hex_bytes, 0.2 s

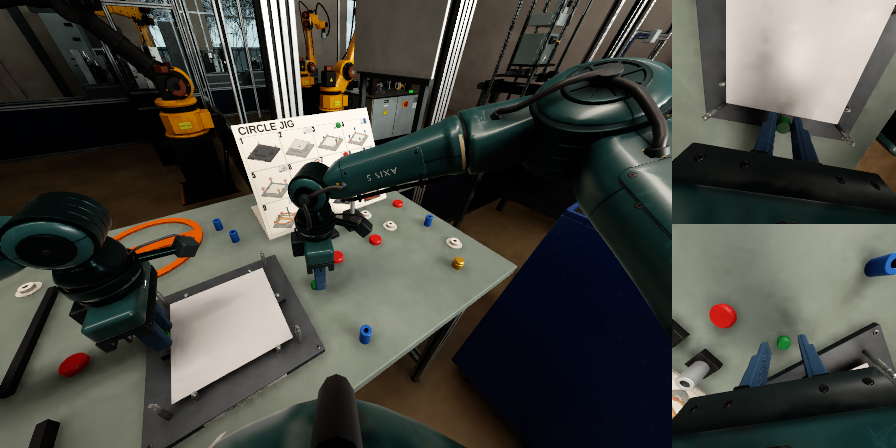R -35 374 305, 0 100 0, 18 0 -98, 39. L -272 350 170, 0 100 -1, 50 -1 -87, 21. Base. Head 0 38. Camera 1264, 0 62 79, 100 0 0

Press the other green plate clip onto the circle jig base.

800800800800800800A5F800800800800800800FFF81480682F800800
